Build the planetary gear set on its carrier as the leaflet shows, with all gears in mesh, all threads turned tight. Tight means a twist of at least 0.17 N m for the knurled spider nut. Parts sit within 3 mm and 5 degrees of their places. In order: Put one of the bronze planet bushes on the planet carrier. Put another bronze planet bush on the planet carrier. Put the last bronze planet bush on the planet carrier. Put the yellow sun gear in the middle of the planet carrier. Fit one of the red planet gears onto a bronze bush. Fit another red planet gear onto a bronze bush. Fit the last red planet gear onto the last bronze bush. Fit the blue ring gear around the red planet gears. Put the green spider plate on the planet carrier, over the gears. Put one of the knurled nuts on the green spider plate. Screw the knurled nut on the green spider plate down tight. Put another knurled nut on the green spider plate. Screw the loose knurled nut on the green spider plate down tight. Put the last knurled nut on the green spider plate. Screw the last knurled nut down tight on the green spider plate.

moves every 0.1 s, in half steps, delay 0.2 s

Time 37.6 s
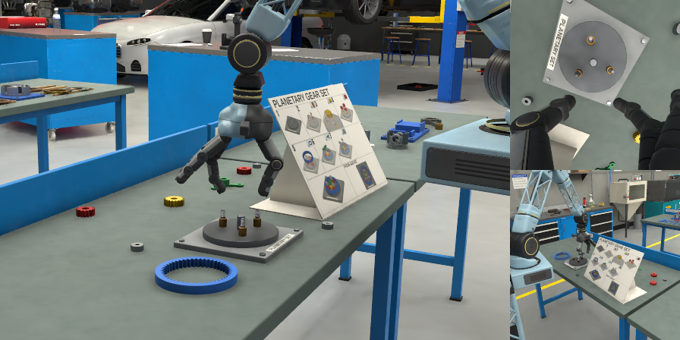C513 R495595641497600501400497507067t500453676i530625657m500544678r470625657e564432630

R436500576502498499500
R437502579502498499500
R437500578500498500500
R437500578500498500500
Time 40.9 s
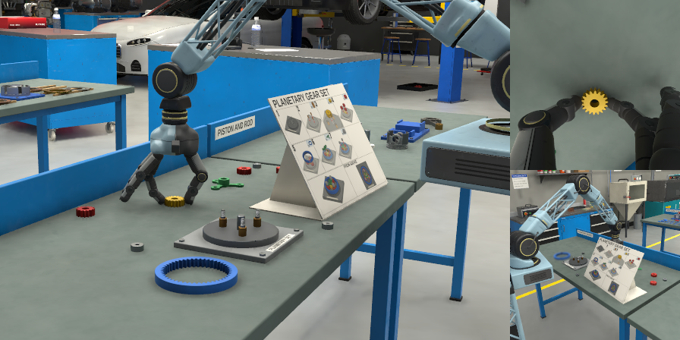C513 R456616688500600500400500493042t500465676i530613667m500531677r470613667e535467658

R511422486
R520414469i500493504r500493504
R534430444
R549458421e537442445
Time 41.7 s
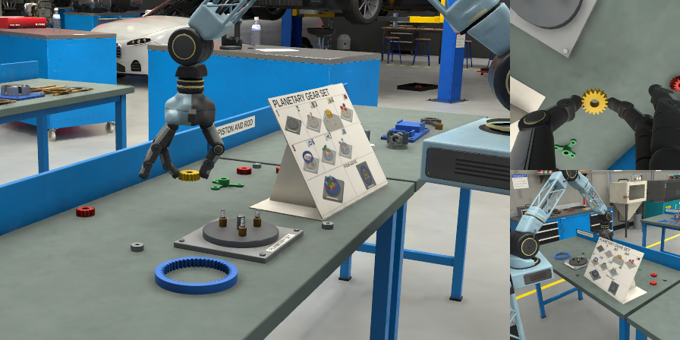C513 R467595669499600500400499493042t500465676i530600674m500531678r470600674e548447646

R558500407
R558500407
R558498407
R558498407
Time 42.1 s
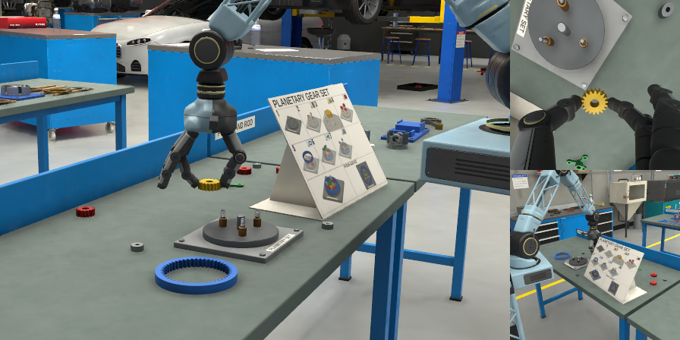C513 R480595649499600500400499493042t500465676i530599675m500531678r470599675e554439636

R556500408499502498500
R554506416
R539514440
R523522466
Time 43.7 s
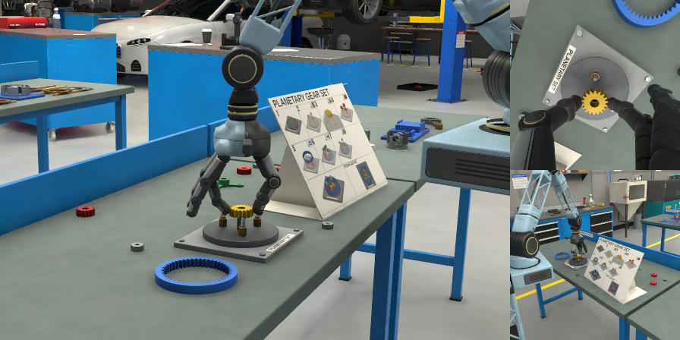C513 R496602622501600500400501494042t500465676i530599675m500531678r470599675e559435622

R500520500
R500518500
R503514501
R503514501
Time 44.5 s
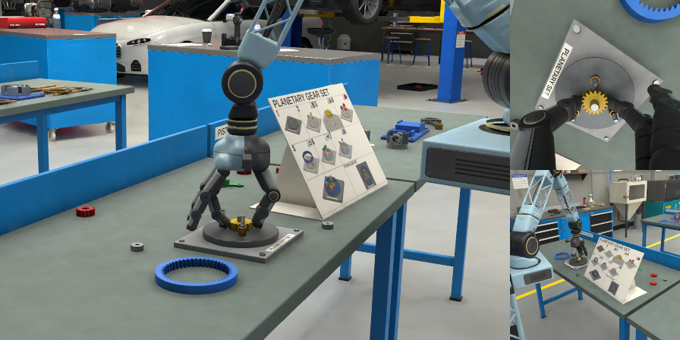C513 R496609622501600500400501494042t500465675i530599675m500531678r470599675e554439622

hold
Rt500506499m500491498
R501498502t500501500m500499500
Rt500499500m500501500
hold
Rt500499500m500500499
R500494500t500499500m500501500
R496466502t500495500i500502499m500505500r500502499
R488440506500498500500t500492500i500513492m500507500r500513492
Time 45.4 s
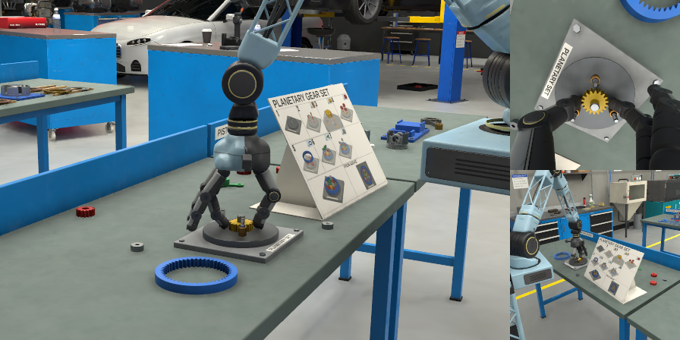C513 R496609622501600500400501494047t500464676i530599675m500533678r470599675e554439622

R462436517500494500500t500495500i500519488r500519488
R436450533500492500500i500519487m500503500r500519487
R430472556500490500500i500513490r500513490e483512529
R444490578500488500500i500508493r500508493e475520540
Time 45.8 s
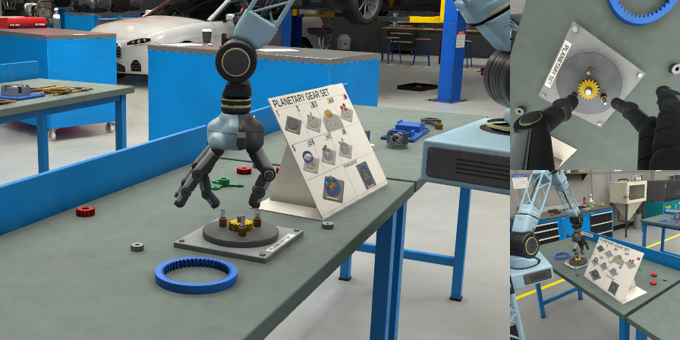C513 R491597625500600500400500491059t500458676i530613666m500540678r470613666e559435623

R471500596500486500500i500505496r500505496e482516552
R491502606500486500500e494508559
R506500607500488500500i500501499r500501499e502502560
R511498605500488500500e505502558
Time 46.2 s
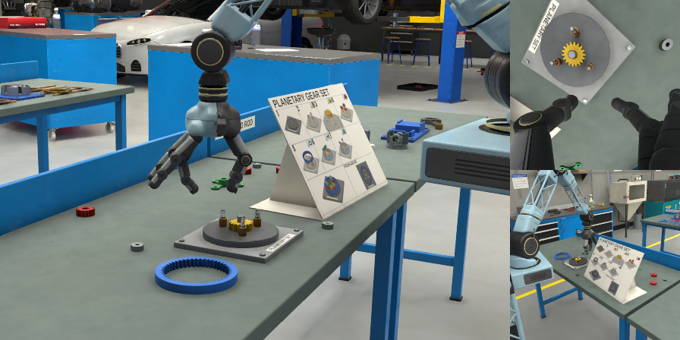C513 R481595643501600500402501481059t500458676i530624658m500540678r470624658e556438632

R511500605501488502500
R511500605501488502500i500501499r500501499
R514500605500488500500
R514500605500488500500
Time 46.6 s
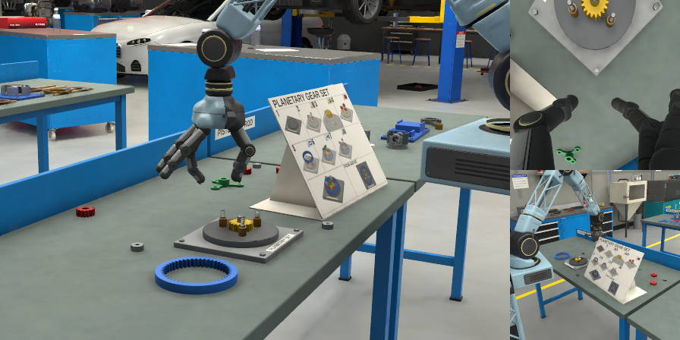C513 R483595665501600500404500472059t500458676i530624657m500540678r470624657e556439645

R512500606500488500500
R512498606502488499500
R514500605502488499500
R513500604501488502500
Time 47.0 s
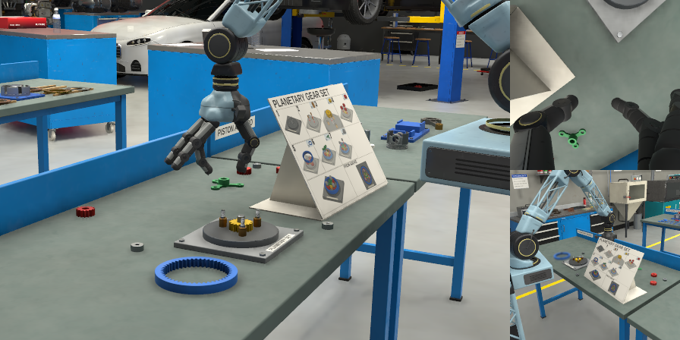C513 R486595688501600499407501463059t500458676i530624657m500540678r470624657e558441658

R513500604501486502500
R512500606500486500500
R512500606500488500500
R512500606500488500500
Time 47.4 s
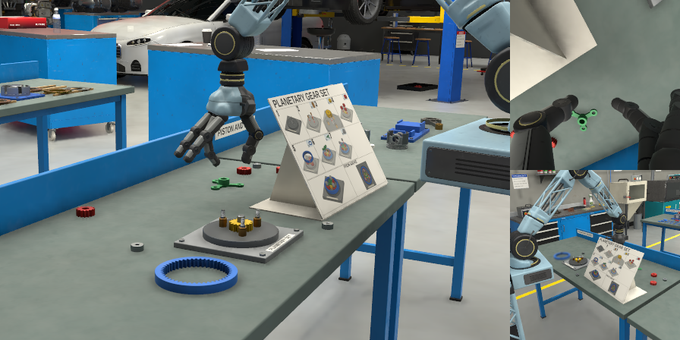C513 R489595711501600500411500454059t500458676i530624657m500540678r470624657e561444671

R513500604503488501500
R513500604503488501500
R511500605500488500500e508530550
R512500606500488500500
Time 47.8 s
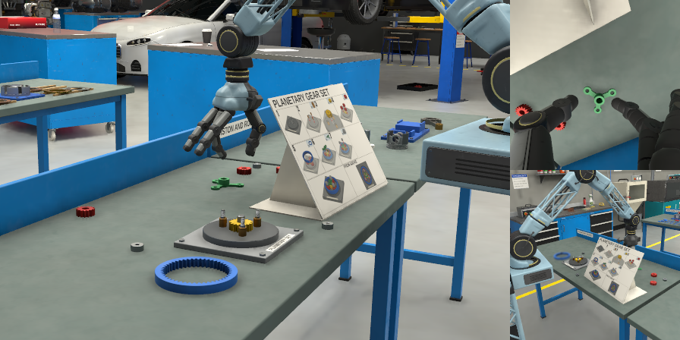C513 R491595734501600500416500446059t500458676i530624657m500540678r470624657e563449684

R512504606501488502500
R513508604501488502500
R513522599502488499500
R511534591502488499500
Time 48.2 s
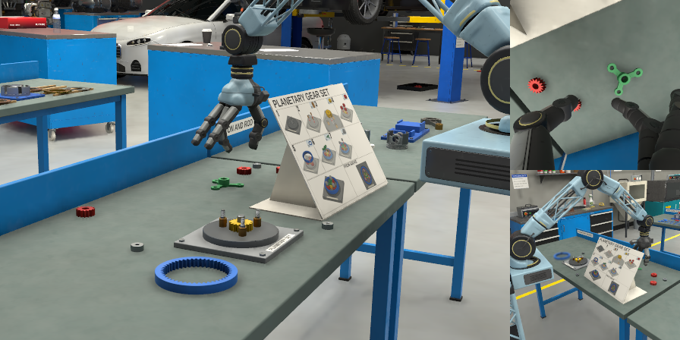C513 R494596757500600499421500438059t500458676i530624657m500540678r470624657e565456696

R507538566501490502500
R504532543501494502500
R501518520
R500508504
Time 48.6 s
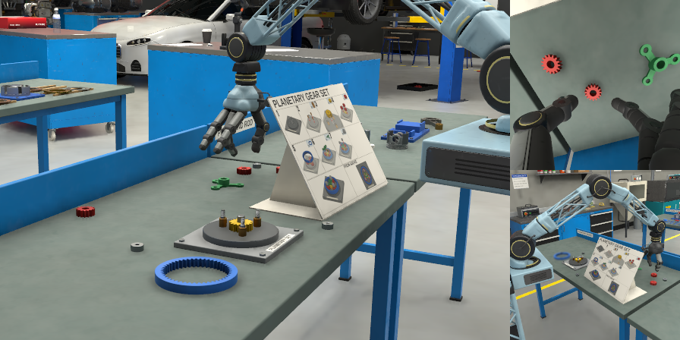C513 R496603774500600499427500432059t500458676i530624657m500540678r470624657e566468708

hold
hold
R495522498501494502500t500502500m500499500
R493544499503490501500t500505500m500496500
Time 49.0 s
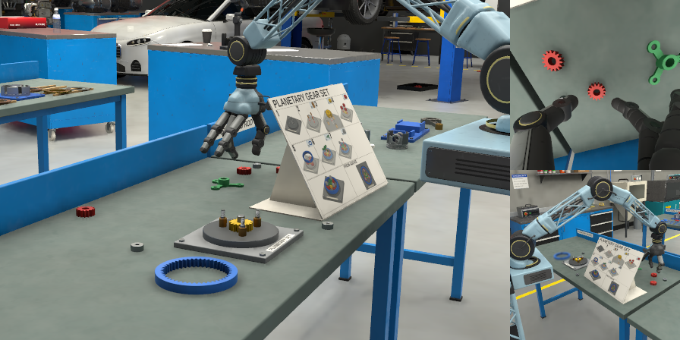C513 R497604775500600500427500432059t500458676i530624657m500540678r470624657e566470710

R496554500
R497546499t500505500m500495500
R500528500t500505500m500496500
Rt500505500m500496500
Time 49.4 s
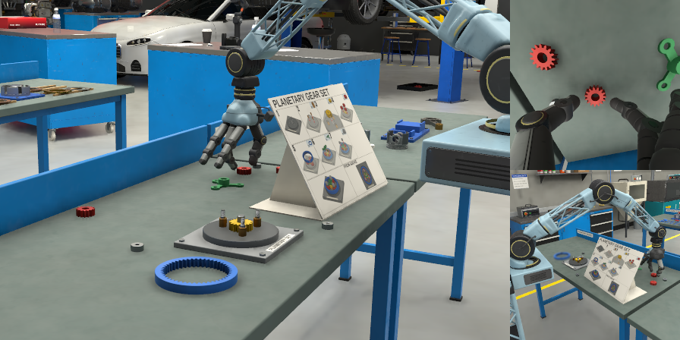C513 R495613775500600501430501428052t500462676i530624657m500537678r470624657e564474711

Rt500505500m500496500
Rt500505500m500496500
Rt500505500m500496500
Rt500505500m500496500
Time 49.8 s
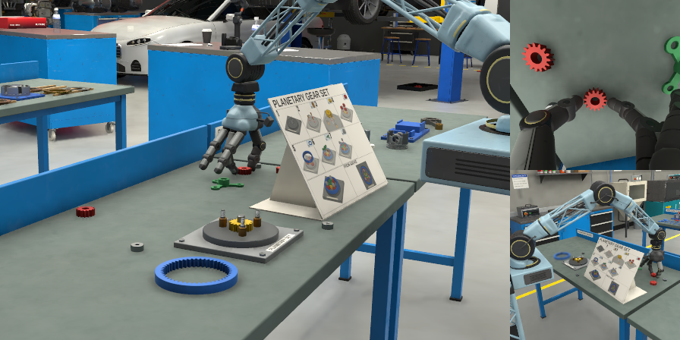C513 R495616775500600501430501429042t500467676i530624657m500532678r470624657e563477712

Rt500500499m500500501
Rt500504499i500499501m500494499r500499501
Rt500508497i500493506m500487496r500493506
Rt500512497m500482494
Ri500492506r500492506
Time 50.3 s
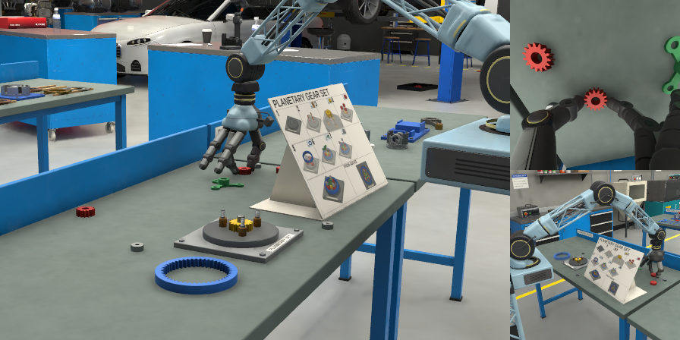C513 R495616775500600501430501429038t500469676i530624657m500530678r470624657e563476712

Rt500512497i500492506m500483495r500492506
R500494500i500492506r500492506
R501474497i500492505r500492505
R499448494i500492505r500492505
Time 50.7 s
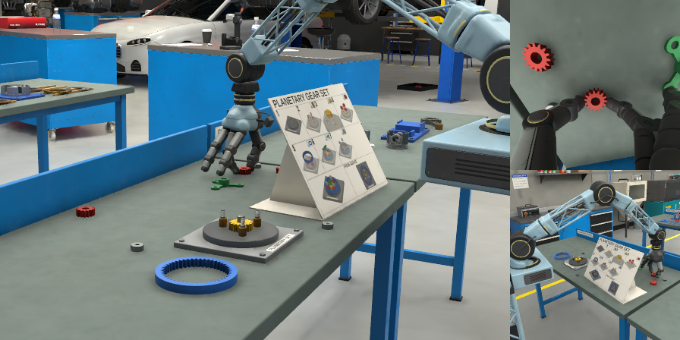C513 R495616775500600501430501429034t500471675i530615664m500528677r470615664e563476712

R496426479498496501500i500492505r500492505
R495418460498494501500i500492505r500492505
R491432435500492500500i500492504r500492504
R485454413499492498500
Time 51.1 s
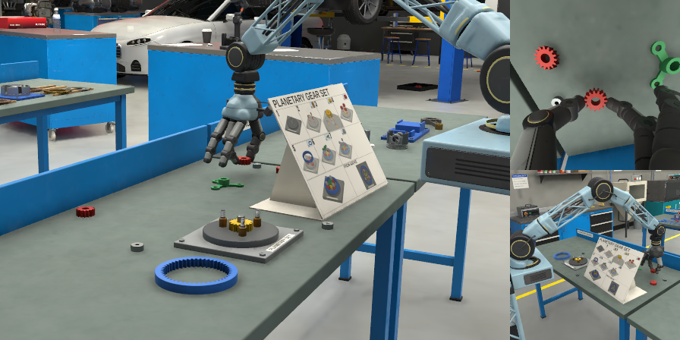C513 R495606773500600501431500428034t500471675i530606671m500529678r470606671e566470709

R481480402499492498500i500496502r500496502
R481494397499494498500i500496502r500496502
R484498394499494498500
R482498395497492499500
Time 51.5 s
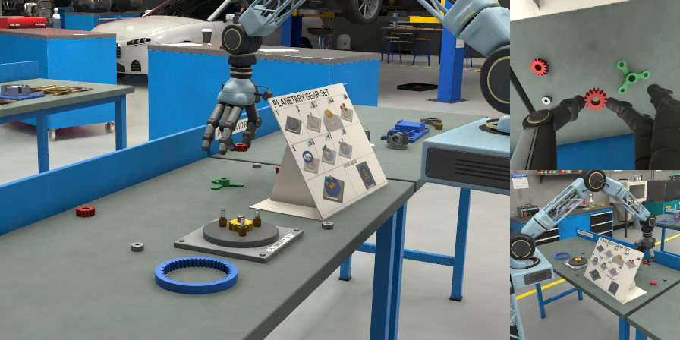C513 R492596756499600501435500424034t500471675i530598675m500529678r470598675e567458699

R483500396497492499500e486474451
R482500399498492501500
R482500395500492500500
R483498396500494500500
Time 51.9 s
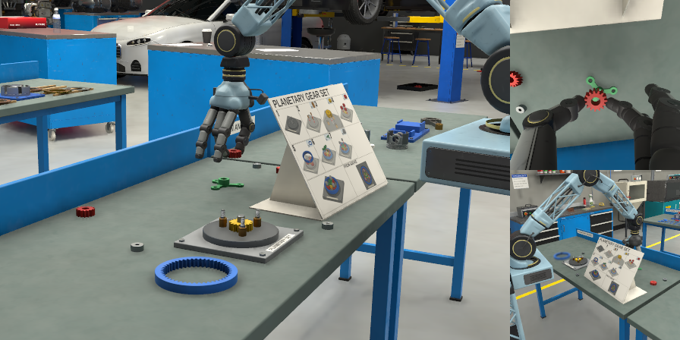C513 R488595734500600500439500421034t500471675i530595677m500529678r470595677e564451689

R485500397499494498500
R487498396497492499500
R492500394497492499500
R497500394497492499500
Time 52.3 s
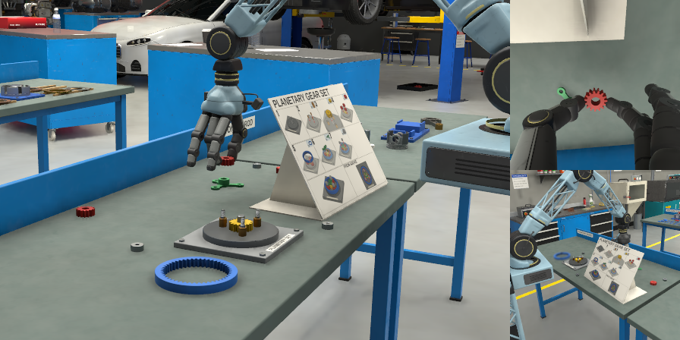C513 R484596711500600500443500418034t500471675i530595677m500529678r470595677e562447678

R500498394500492500500
R503498397500492500500
R507498395498494501500
R507500395497494499500
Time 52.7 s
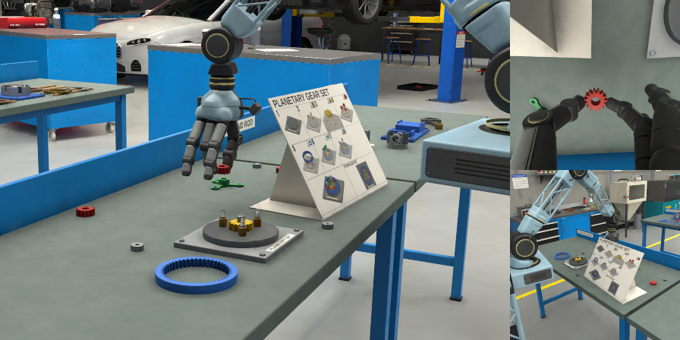C513 R483596688500600500449500414034t500471675i530595677m500529678r470595677e560443668

R507500395499492498500
R506500393499492498500
R507498395498492501500
R508500397498492501500
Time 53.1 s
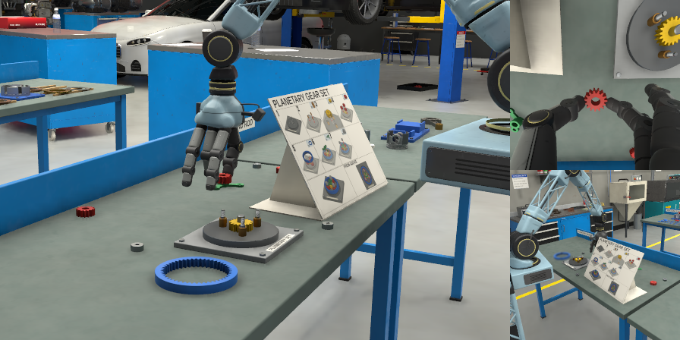C513 R484596666501600499453500412034t500471675i530595677m500529678r470595677e560439657

R507500395499492498500
R507502395499494498500e491496444
R506512407500494500500
R504524426498494501500
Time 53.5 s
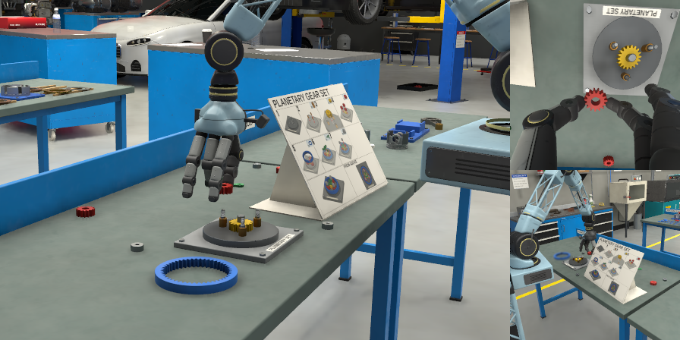C513 R486596643501600499458500409034t500471675i530595677m500529678r470595677e559437647

R503536458
R501538488
R502524499
hold
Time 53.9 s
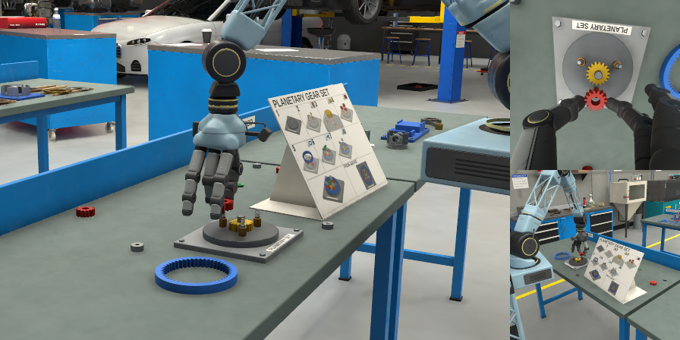C513 R486601627501600499462499408034t500471675i530595677m500529678r470595677e555439639

hold
R501500502
hold
hold
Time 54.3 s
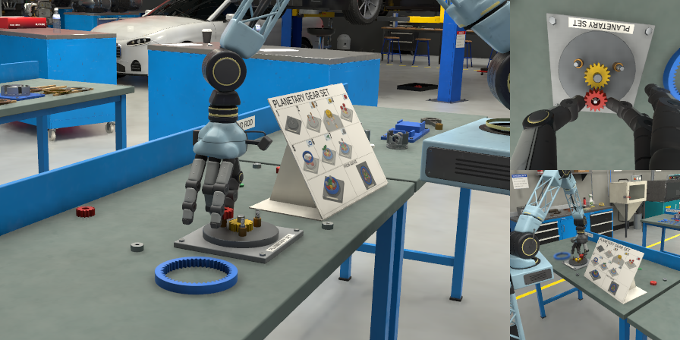C513 R486604627501600499462499408034t500471675i530595677m500529678r470595677e553441639

R500498500501500497500
R498500501502500495500
hold
R498504501
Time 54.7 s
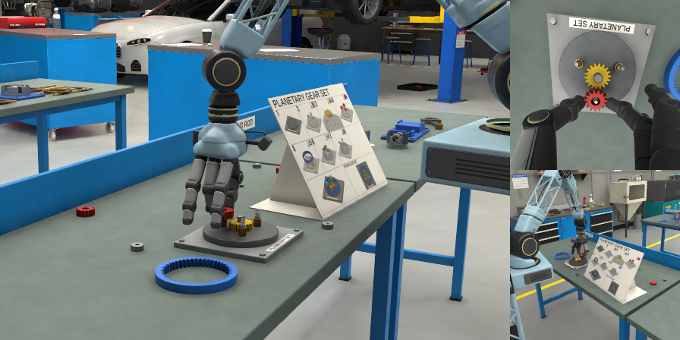C513 R487604627501600499462499408034t500471675i530595677m500529678r470595677e553441639

R500506500499500498500
R500510500
R500514500
R501514502
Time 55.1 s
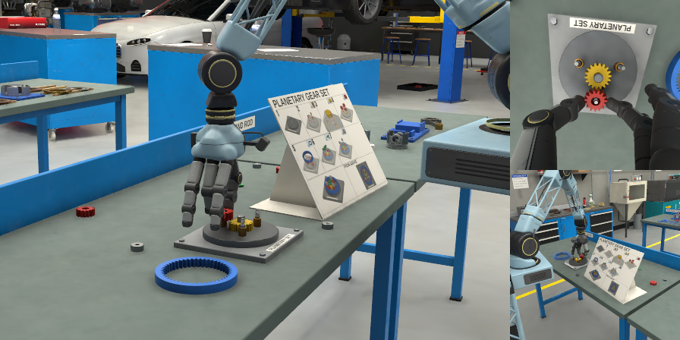C513 R486605627504600499462500408034t500471675i530595677m500529678r470595677e551442639

R501514502
R500514500
hold
hold
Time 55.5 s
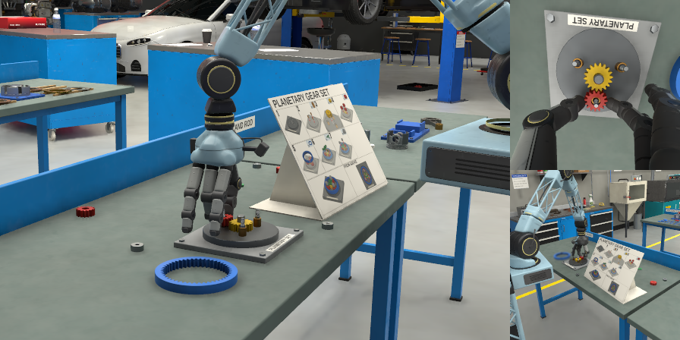C513 R486608627504600499462500408034t500471675i530595677m500529678r470595677e549444639

Rt500508498m500486496
Rt500503499m500495499
Rt500499500m500501500
hold
R501498502t500499500m500501500
R501494502t500499500
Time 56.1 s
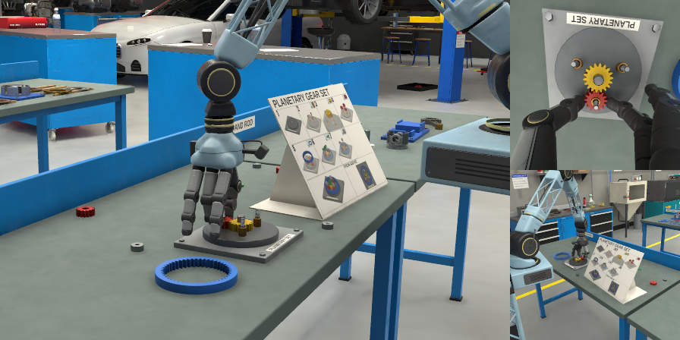C513 R486609627504600499462500408037t500470676i530595677m500530678r470595677e549445639

R500468509t500497500m500502500
R498442523t500492500i500510495m500507500r500510495
R495436552501506502500t500489500i500517491m500510500r500517491
R490450582500512500500i500523486m500507500r500523486
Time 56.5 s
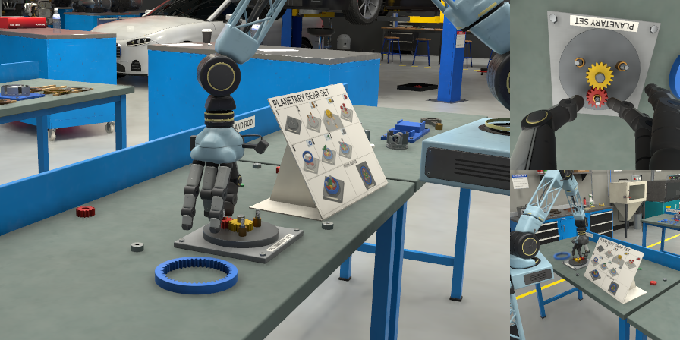C513 R486604628504600499462500408041t500468676i530595677m500532678r470595677e551443639

R488472599500516500500i500519487r500519487
R490490607500518500500
R488498607500518500500i500507494r500507494
R488500607500518500500
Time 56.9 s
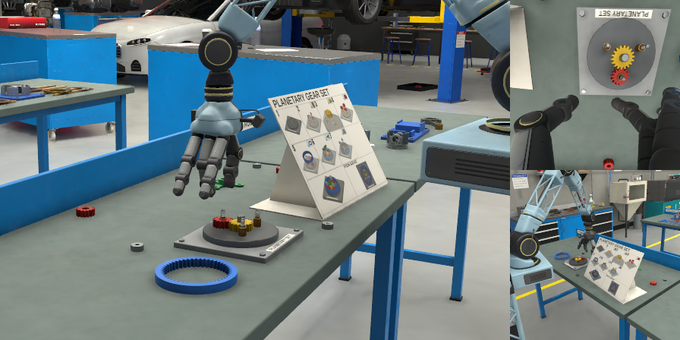C513 R484595646503600499453500412058t500459676i530619662m500540678r470619662e558438647

R488500607501518502500i500503497r500503497
R490500607503518501500
R490500607503518501500
R487500606501518502500i500503497r500503497
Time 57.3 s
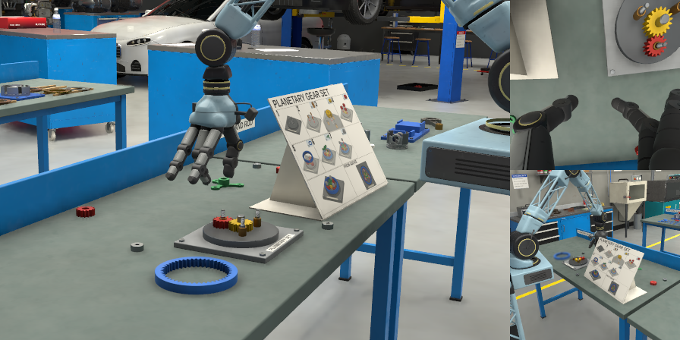C513 R482595669502600498442500419059t500458676i530623658m500540678r470623658e558441657

R490498607501518502500
R492500607500518500500
R499500606500518500500e496520536
R508500606503518501500i500504496r500504496e501516533
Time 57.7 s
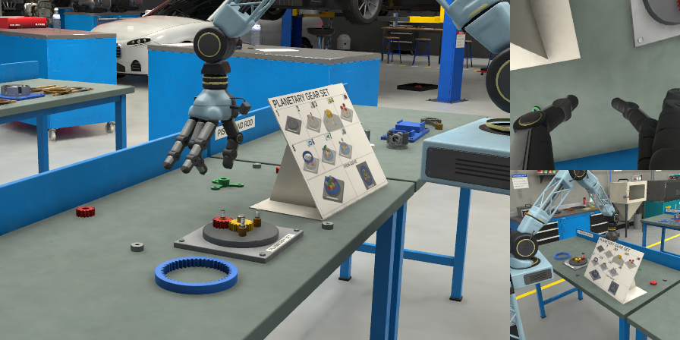C513 R480595692502600498431500427059t500458676i530622660m500540678r470622660e558445667

R524498603503518501500
R533498600501518502500
R546500598501518502500r500504496
R555500593503518501500
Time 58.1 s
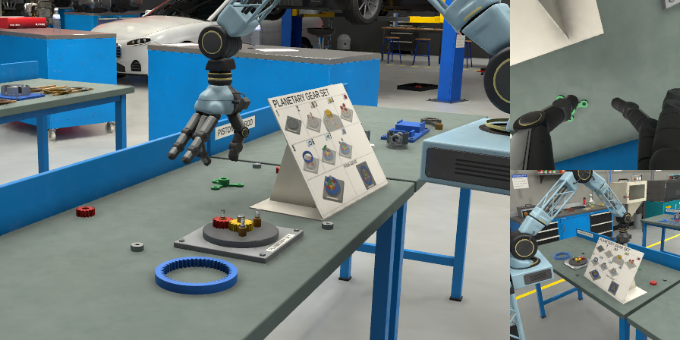C513 R483595715502600498422500438059t500458676i530622660m500540678r470622660e558449676

R557500590503518501500
R559498589501518502500
R559500589500518500500
R559500589502518499500
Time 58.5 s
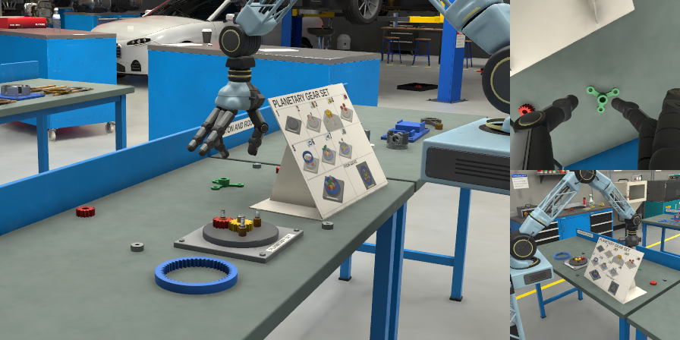C513 R494595735501600499414500449059t500458676i530622660m500540678r470622660e564449685

R559500589502518499500
R561500588502518499500
R562502590501518502500
R558508587501518502500e518516536
